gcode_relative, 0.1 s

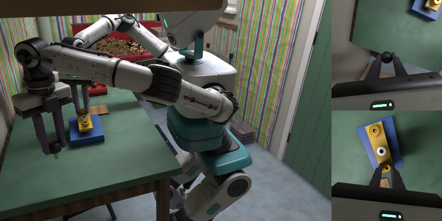R 492 -80 78, 0 0 -100, 94 -35 0, 26. L 559 261 145, 1 -1 -100, -83 -55 0, 35. Base. Camera 429 913 561, -25 -85 -46, -96 27 1

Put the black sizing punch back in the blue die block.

T1 G91 G1 X0.0 Y0.0 Z0.0 A0.0 B0.0 C0.0 S44.3
T2 G91 G1 X0.0 Y0.0 Z0.0 A0.0 B0.0 C0.0 S23.7
